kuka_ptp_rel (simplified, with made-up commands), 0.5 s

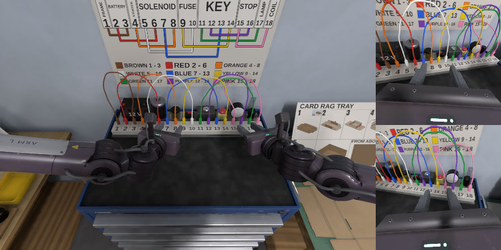R joints 91 75 -121 129 11 -38 -97, 550 -193 146, 89 24 -38, 26 -96 0, 38. L joints 95 45 -123 125 5 -60 -78, 550 57 145, 89 -24 -38, -26 -97 0, 52. Torso joints 832. Base. Head 0 46. Camera 135 -1 585, 70 0 -72, 0 -100 0

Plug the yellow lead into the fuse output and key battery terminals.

R: PTP_REL {A1 -1.64, A2 -0.17, A3 -1.88, A4 -0.31, A5 4.19, A6 0.50, A7 -2.81}
R: GRIP(109.9)
L: PTP_REL {A1 1.27, A2 -1.84, A3 -6.12, A4 -0.20, A5 9.00, A6 -0.57, A7 -3.76}
L: GRIP(110.0)
